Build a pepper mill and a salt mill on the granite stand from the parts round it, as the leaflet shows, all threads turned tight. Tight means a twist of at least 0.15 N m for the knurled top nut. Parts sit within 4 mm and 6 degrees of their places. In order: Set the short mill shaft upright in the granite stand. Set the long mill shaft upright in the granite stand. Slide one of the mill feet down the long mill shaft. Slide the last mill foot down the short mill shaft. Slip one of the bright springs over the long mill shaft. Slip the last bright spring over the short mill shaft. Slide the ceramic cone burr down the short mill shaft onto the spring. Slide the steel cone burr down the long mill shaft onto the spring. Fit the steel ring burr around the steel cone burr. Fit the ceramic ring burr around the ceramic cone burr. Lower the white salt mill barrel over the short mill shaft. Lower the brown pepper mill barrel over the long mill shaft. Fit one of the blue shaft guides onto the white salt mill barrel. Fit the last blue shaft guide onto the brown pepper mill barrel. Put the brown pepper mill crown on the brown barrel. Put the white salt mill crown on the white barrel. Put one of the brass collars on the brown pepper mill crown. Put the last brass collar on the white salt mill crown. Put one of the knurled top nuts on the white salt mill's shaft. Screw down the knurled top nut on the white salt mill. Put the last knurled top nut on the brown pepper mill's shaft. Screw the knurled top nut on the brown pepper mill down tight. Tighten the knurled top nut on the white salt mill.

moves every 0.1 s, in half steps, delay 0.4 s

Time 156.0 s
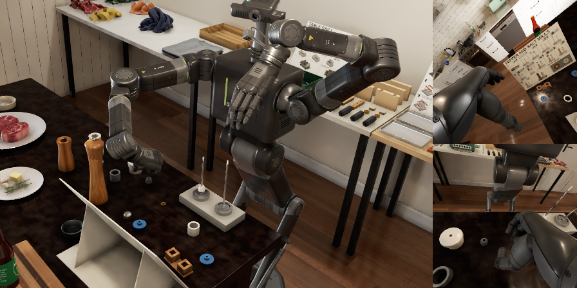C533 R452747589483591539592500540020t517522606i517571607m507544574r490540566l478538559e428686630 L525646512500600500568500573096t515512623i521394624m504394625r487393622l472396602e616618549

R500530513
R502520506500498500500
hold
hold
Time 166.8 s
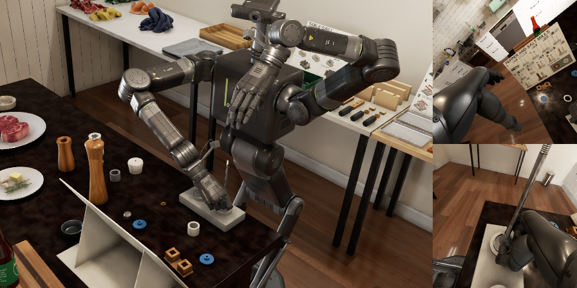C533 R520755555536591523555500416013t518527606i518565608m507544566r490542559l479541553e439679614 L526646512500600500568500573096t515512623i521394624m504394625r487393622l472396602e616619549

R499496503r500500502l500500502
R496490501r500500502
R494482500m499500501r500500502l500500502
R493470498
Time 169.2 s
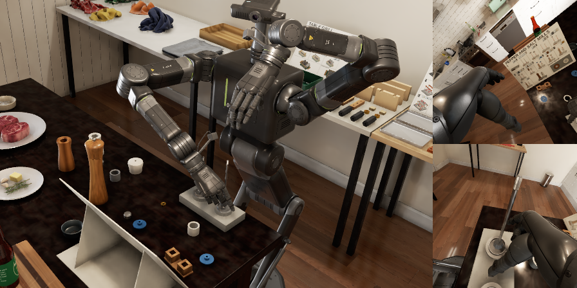C533 R518747553536591523555500416072t515488623i515605624m506544574r490540566l479539559e438675616 L526646512500600500568500573096t515512623i521394624m504394625r487393622l472396602e616619549

R456426502500504500500t500507499i500489500e476470536
R446414504502504499500t500506499i500490500e476466540
R441404501501504497500t500510500i500495500e478462541
R441402501501504497500t500507500i500499500e479466543
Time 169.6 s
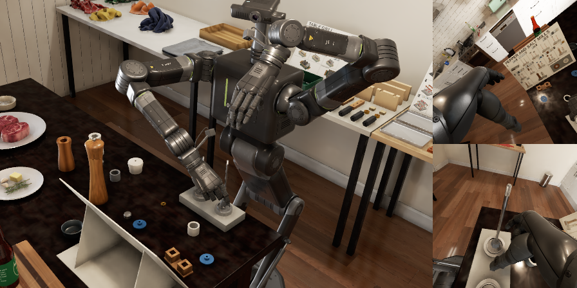C533 R515742553536591523554500416051t515500626i515589626m506544574r490540566l479539559e436673617 L526646512500600500568500573096t515512623i521394624m504394625r487393622l472396602e616619549

R441402501502504499500i500495499r500500499e484466539
R439400502500504500500i500499500r500501500e487468536
R439400500500506500500t500503500e491464535
R439402502501506497500t500501500i500501500e493468530
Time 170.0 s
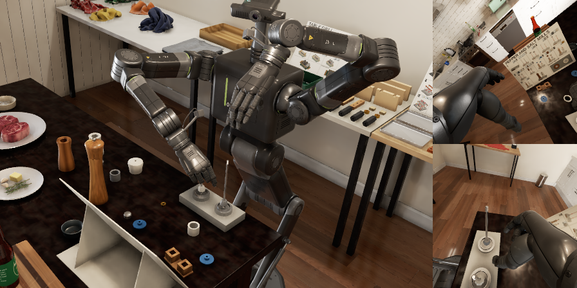C533 R504724553537590522551500414036t515510625i515579625m506544574r490540566l479539559e432666625 L525646512500600500568500573096t515512623i521394624m504394625r487393622l472396602e616618549

R439402502501506497500t500505500i500494500m500500499r500500499e497470527
R434404504501506497500t500502500i500501500m501500500r500499500e498472524
R420426515502506499500t500504500i500498500e492482532
R407452530502504499500t500501500i500503500m500500501e485496541
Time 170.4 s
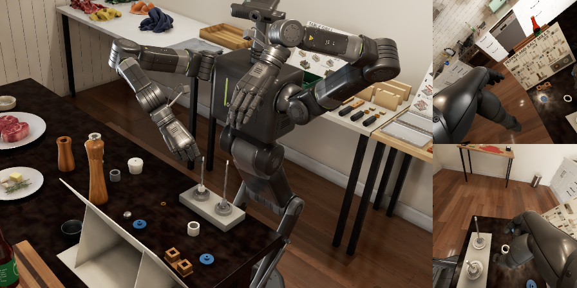C533 R492705553538590520548500412033t515513624i515578625m506544574r490541566l479539559e429659633 L526646512500600500568500573096t515512623i521394624m504394625r487393622l472396602e616618549

R403480549500506500500e476510559
R403492563499506498500t500499500e474514572
R407498575501506497500e476516583
R416498580502506499500e481514579
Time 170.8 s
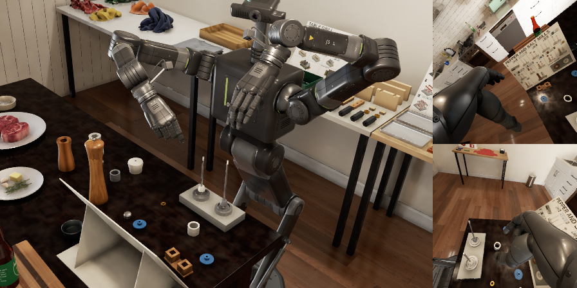C533 R478688554540589520544500410028t515516624i515576625m507544574r490540566l479539559e428654639 L526646512500600500568500573096t515512623i521394624m504394625r487393622l472396602e616618549

R416498582502506499500e485514579
R418498580502506499500
R418500580502506499500
R416504580502506499500
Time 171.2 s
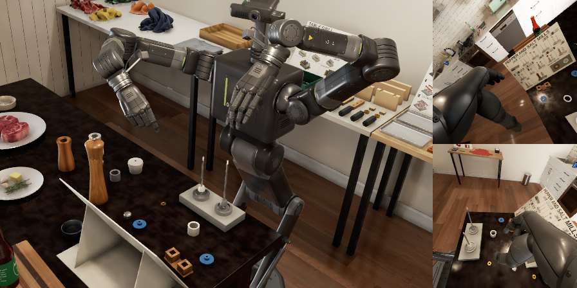C533 R458686567542589518540499408030t515516624i515578625m506544574r490540566l479539559e423656653 L525646512500600500568500573096t515512623i521394624m504394625r487393622l472396602e616618549

R417516578502506499500e500522566
R421530576502506499500e502520561
R427550570502506499500e502528554
R437568562501504497500e504530547
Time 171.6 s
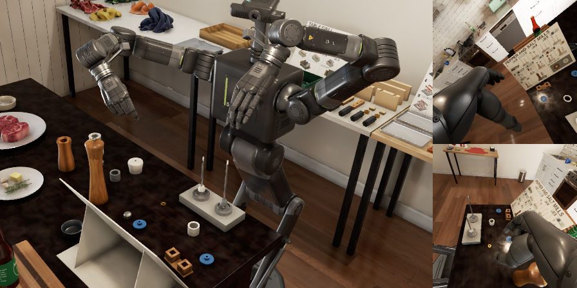C533 R439687585544588516535500406030t515516624i515578625m506544574r490540566l479539559e420661673 L525646513500600500568500573096t515512623i521394624m504394625r487393622l472396602e616618549

R451586547
R463598534
R478606522
R488612515
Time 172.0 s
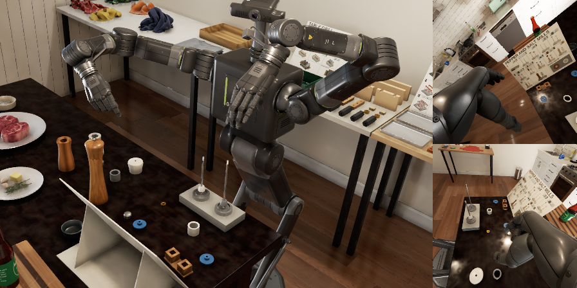C533 R424696599546588515531500405030t515516624i515578625m506544574r490540566l479539559e420666684 L525646513500600500568500573096t515512623i521394624m504394625r487393622l472396602e616618549

R496612506500500500500
R498612505e498534494
R498612505501502497500e499530490
R498604505e497530484
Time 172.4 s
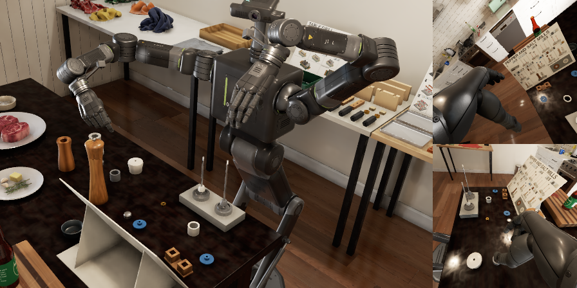C533 R418715604546587515531500405030t515516624i515578625m506544574r490540566l479539559e420672687 L525646513500600500568500573096t515512623i521394624m504394625r487393622l472396602e616618549

R499592503
R501572502
R500546500
R501528502
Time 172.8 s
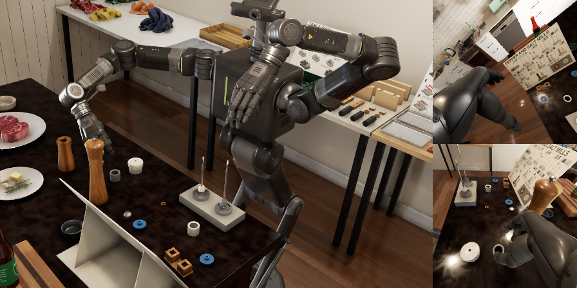C533 R417741605548587515531500405030t515516624i515578625m506544574r490540566l479539559e420681685 L525646513500600500568500573096t515512623i521394624m504394625r487393622l472396602e616618549

R500512500
hold
hold
R503498501
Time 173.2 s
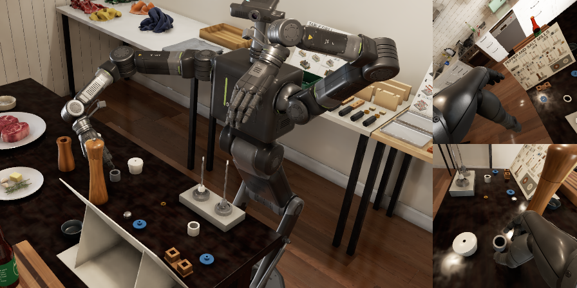C533 R417752605548587515531500405030t515516624i515578625m506544574r490540566l479539559e420686684 L525646513500600500568500573096t515512623i521394624m504394625r487393622l472396602e616618549

hold
R504500499
R507504495
R514512491500498500500
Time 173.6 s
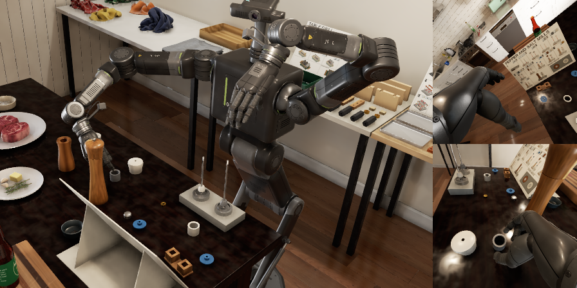C533 R417753605547587515531500405030t515516624i515578625m506544574r490540566l479539559e420686683 L525646513500600500568500573096t515512623i521394624m504394625r487393622l472396602e616618549

R519520487
R519526487
R512528492
R506526498
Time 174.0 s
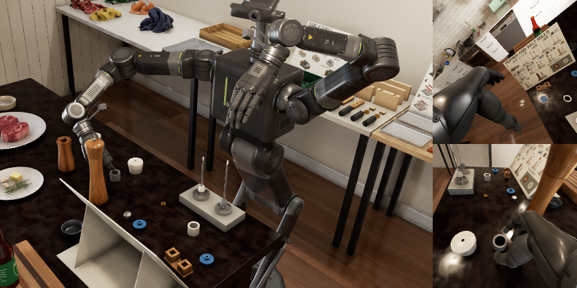C533 R418753605547587515531500405030t515516624i515578625m506544574r490540566l479539559e420687683 L525646513500600500568500573096t515512623i521394624m504394625r487393622l472396602e616618549

R502520499
R502512499
R502506499
R500500500
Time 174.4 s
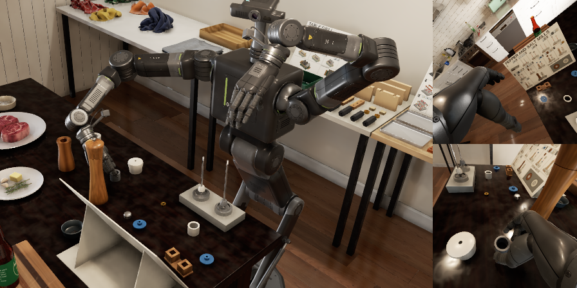C533 R421759603547587516531500405030t515516624i515578625m506544574r490540566l479539559e420689681 L525646513500600500568500573096t515512623i521394624m504394625r487393622l472396602e616618549

hold
hold
Rt500503500i500497500
Rt500505500i500495500
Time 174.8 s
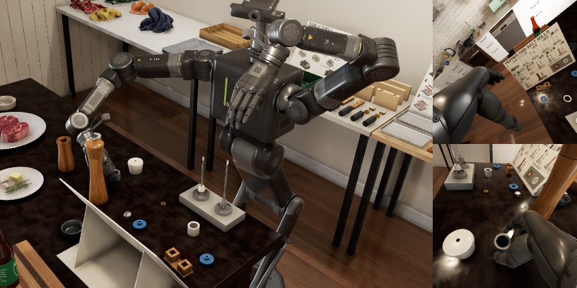C533 R421762603547587516531500405030t515516624i515578625m506544574r490540566l479539559e420691680 L525646513500600500568500573096t515512623i521394624m504394625r487393622l472396602e616618549

Rt500505500i500495500
Rt500505500i500495500
Rt500504500i500495500
Rt500504500i500495500
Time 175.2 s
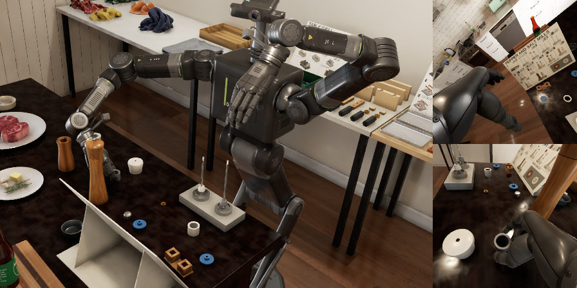C533 R421762603547587516531500405026t515518625i515575625m506544574r490540566l479539559e420691680 L525646513500600500568500573096t515512623i521394624m504394625r487393622l472396602e616618549

Rt500503499i500496499
Rt501511497i501489497m500500498r500501498l500500499
Rt501519495i502481495m500500497r500500497l500500497
Rt502522494i503480494m500500497r500500497l501500497
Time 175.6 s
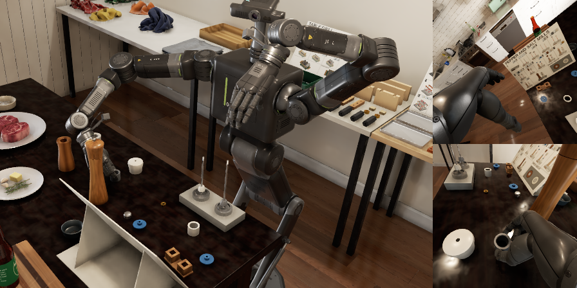C533 R421762603547587516531500405021t515521625i515571626m506543574r490540566l479539559e420691680 L525646513500600500568500573096t515512623i521394624m504394625r487393622l472396602e616618549

R503496501i503479494m500500497r500500497
R503488501m500500497r500500497l501501498
R504478501m500500497r500500497l500500498e496484501
R521462499500498500500m500500497r500500497l500500498
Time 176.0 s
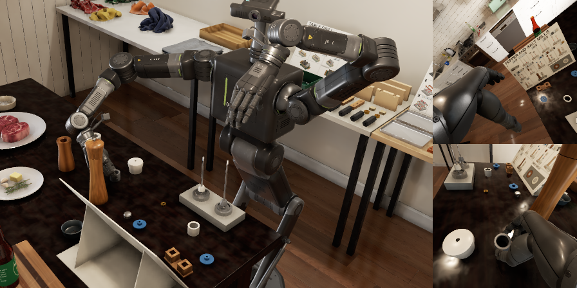C533 R421762603547587516531500405018t515523624i515570625m506544571r490540563l479540557e420691680 L525646513500600500568500573096t515512623i521394624m504394625r487393622l472396602e616618549

R541450503500496500500m500500497r500500497l500500498
R563438504500496500500
R578430505500494500500m500500497r500501498l500501498
R588426503500494500500
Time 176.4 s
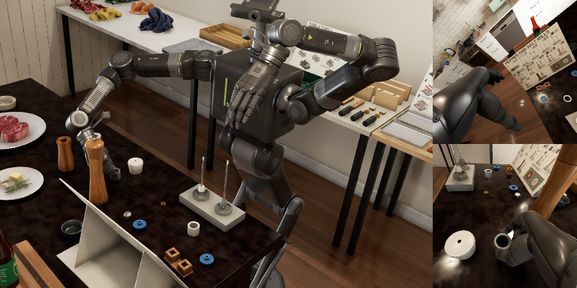C533 R421759603547587516532500405018t515523624i515570625m506544568r490540560l479540555e420689681 L525646513500600500568500573096t515512623i521394624m504394625r487393622l472396602e616618549

R592422504500494500500
R594422501499494498500m500501499r499501499l500501499e505470520
R592424498499494498500e501468510
R594426491502492499500
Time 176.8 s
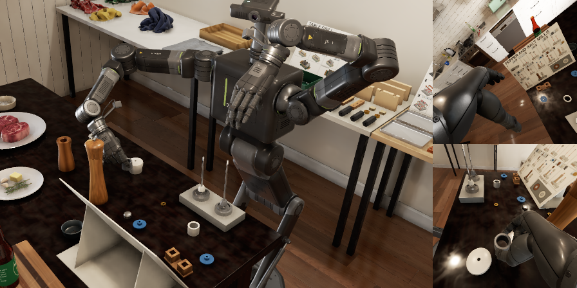C533 R437745604546587518535500406018t515523624i515570625m506544564r491540557l479541552e421683689 L525646513500600500568500573096t515512623i521394624m504394625r487393622l472396602e616619549

R594430484502492499500r500502499
R591432470499492498500
R590436460499494498500
R588440448499494498500e490462427
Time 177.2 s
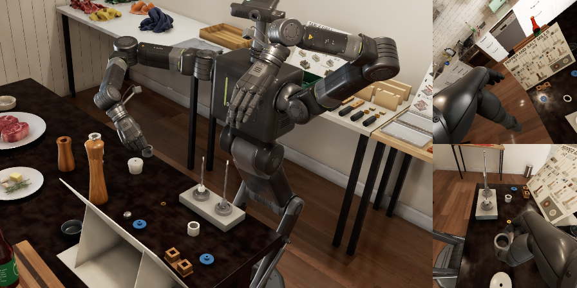C533 R453732604546587519539500408019t515523624i515570625m506545563r490541557l478542551e421678692 L525646513500600500568500573096t515512623i521394624m504394625r487393622l472396602e616618549

R587444440500494500500
R582452431500492500500
R577458422500492500500
R572462416499494498500e515466385
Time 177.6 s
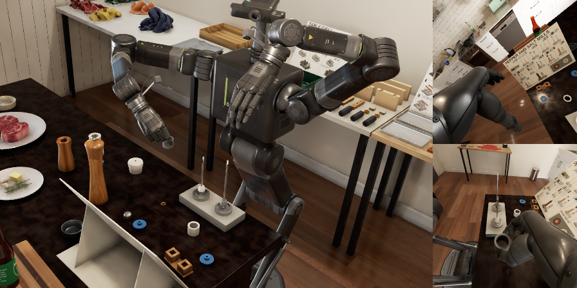C533 R474717596545587522544500410019t515523624i515570625m506545563r490543556l478542551e419671681 L525646513500600500568500573096t515512623i521394624m504394625r487393622l472396602e616618549

R571464412499494498500
R568466411
R569468412498494501500
R564470416498494501500e545480398
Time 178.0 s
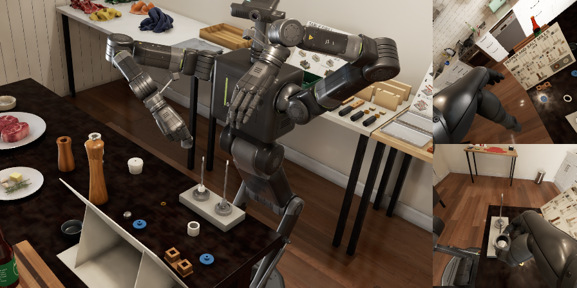C533 R490709581543587525549501413019t515523624i515570625m506545563r490543556l478542551e420664658 L525646512500600500568500573096t515512623i521394624m504394625r487393622l472396602e616618549

R562472421497494499500e548484407
R550476432e546484425
R539484446500498500500e537496443
R520494467500498500500e525502462
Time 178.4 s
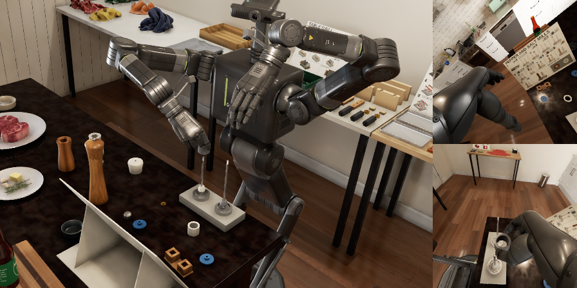C533 R502703565542587527552501415019t515523624i515570625m506545563r490543556l478542551e425660641 L525646512500600500568500573096t515512623i521394624m504394625r487393622l472396602e616618549

R509504484
R501506496
hold
R499498503
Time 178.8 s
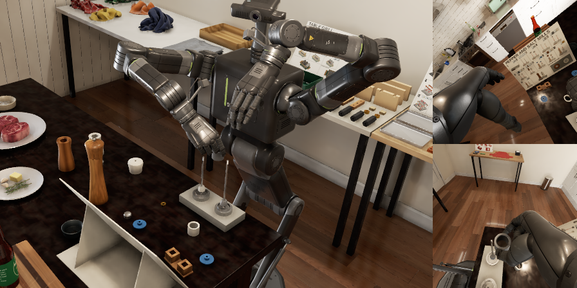C533 R512699551541586528555501417019t515523624i515570625m506545563r490543556l478542551e436658622 L526646512500600500568500573096t515512623i521394624m504394625r487393622l472396602e616618549

Rt504521495
hold
R504496505
R510498511
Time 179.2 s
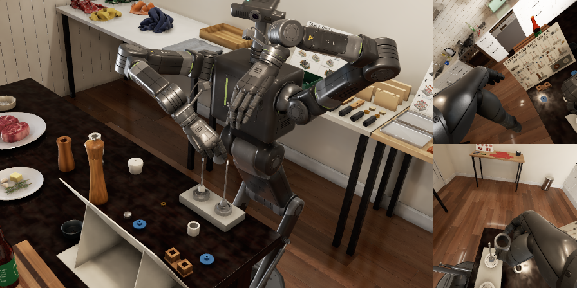C533 R512701550542586528555501417019t515523624i515570625m506545563r490543556l478542551e436659621 L525646512500600500568500573096t515512623i521394624m504394625r487393622l472396602e616618549

R522498520
R533500527
R534510526
R524528519
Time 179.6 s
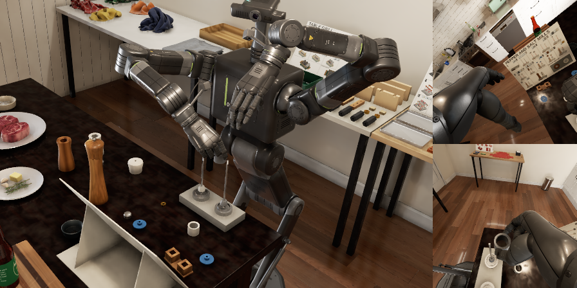C533 R513700550542586528555501417019t516523624i515570625m506545563r490543556l478542551e436658622 L526646512500600500568500573096t515512623i521394624m504394625r487393622l472396602e616618549

R510552511t501521494e500516494
R501570504e497528492
R499586503e498542488
R499592503e498548488
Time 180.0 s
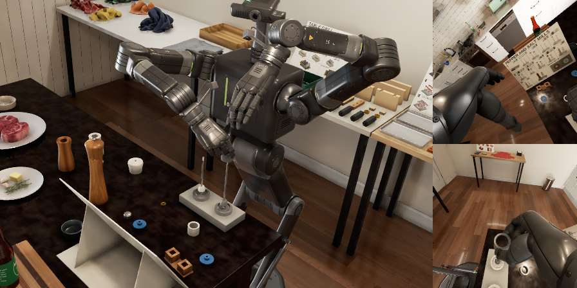C533 R520703554541587528555501417019t516523624i515570625m506545563r490543556l478542551e436658621 L526646512500600500568500573096t515512623i521394624m504394625r487393622l472396602e616618549

R499594503e500550487
R499594503e502554487
R499588503e501550491
R499578503e504544492
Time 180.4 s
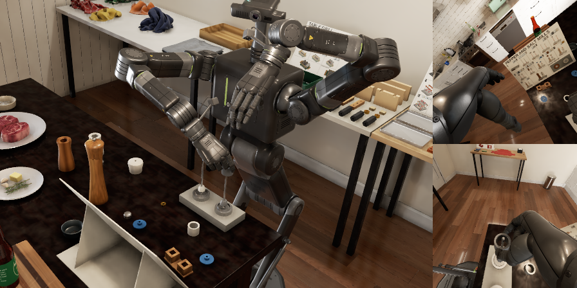C533 R520720554542586528555501417018t515524624i515570625m506545563r490543556l478542551e436665620 L525646512500600500568500573096t515512623i521394624m504394625r487393622l472396602e616618549

R498566501
R500544500
R499536503
R499528503
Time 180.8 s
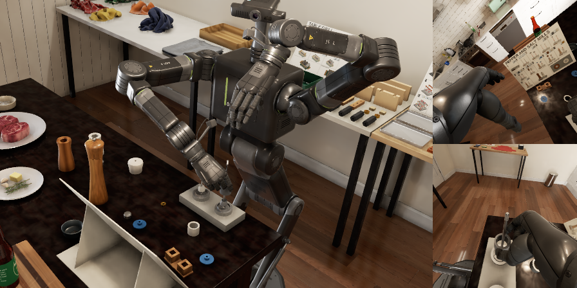C533 R520736554542586528555500417018t515524624i515570625m506545563r490543556l478542551e436673618 L525646512500600500568500573096t515512623i521394624m504394625r487393622l472396602e616618549

R499524504
R501520504
R501514502498500501500
hold
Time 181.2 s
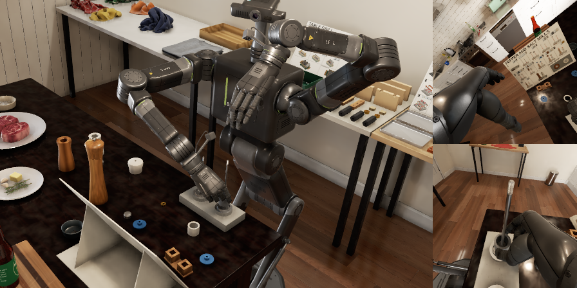C533 R519746554542586528555501417018t515524624i515570625m506545563r490543556l478542551e437681617 L525646512500600500568500573096t515512623i521394624m504394625r487393622l472396602e616618549

hold
hold
Rt501511498i501489498
Rt500499500i500499500
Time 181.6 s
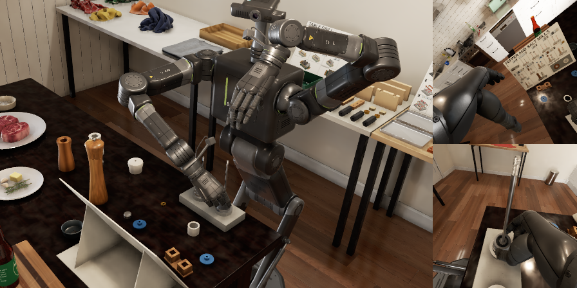C533 R520750554542587528555500417019t516523624i515569625m506545563r490543556l478542551e437684617 L525646512500600500568500573096t515512623i521394624m504394625r487393622l472396602e616618549

Ri500501500
Rt500499500i500501500
Rt500499500i500502500
Rt500498500i500503500
Rt500494500i500506500m500499504r500499504l500499503
Rm500500506
Rt500497500m500500506r500498507l501498506
Rm500500506l500499503
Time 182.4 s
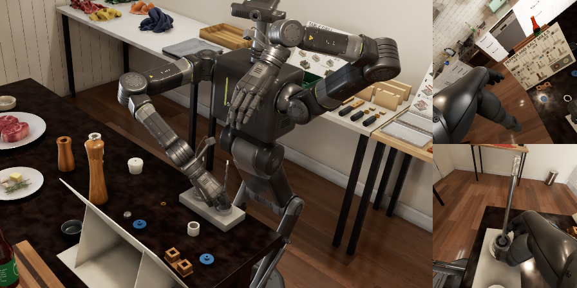C533 R520750554541587527555500417023t516520624i515572625m506545563r490543556l478542551e437684616 L526646512500600500568500573096t515512623i521394624m504394625r487393622l472396602e616618549

R499494503m500499505r500501503l500500503
R496486499r500500502l500500502
R487472494m500500502r500500502
R477458489500502500500r500499502e495478504
